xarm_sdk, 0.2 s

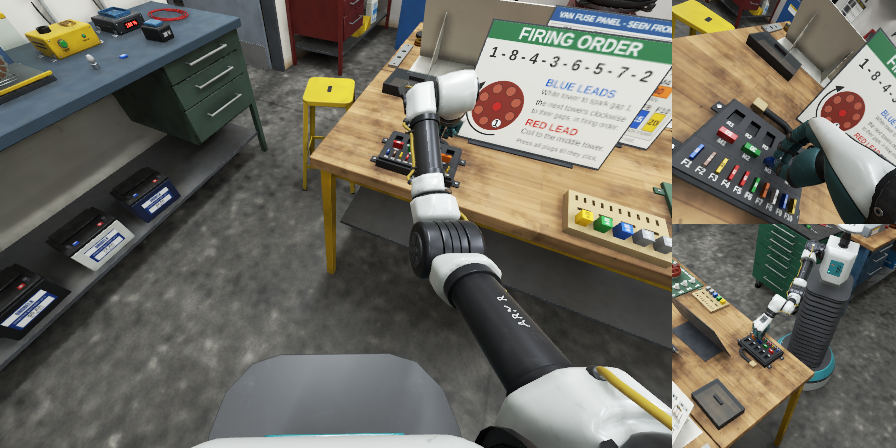R 700 -276 76, 0 -1 -100, 90 -45 0, 2, tips 15 38 124, 24 56 126, 6 54 126, -10 40 66, -22 39 59. Base. Camera 103 -4 531, 59 -1 -81, -1 -100 0
arm.set_servo_cartesian([700.4, -276.3, 76.0, 179.7, 0.3, 63.5])
arm.set_gripper_position(16)
arm.move_thumb(14.8, 38.2, 124.4)
arm.move_index(23.7, 55.8, 125.6)
arm.move_middle(6.3, 54.2, 125.8)
arm.move_ring(-10.0, 40.1, 66.0)
arm.move_little(-21.6, 38.8, 59.5)
base.move(0.0, 0.0, 0.0)

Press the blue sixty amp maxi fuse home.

arm.set_servo_cartesian([700.5, -276.1, 76.0, 179.7, 0.3, 63.5])
arm.set_gripper_position(0)
arm.move_thumb(14.7, 41.5, 124.4)
arm.move_index(23.7, 51.4, 125.6)
arm.move_middle(6.3, 51.3, 125.8)
arm.move_ring(-10.1, 40.4, 65.9)
arm.move_little(-20.9, 38.9, 58.8)
base.move(0.1, 0.1, 0.0)
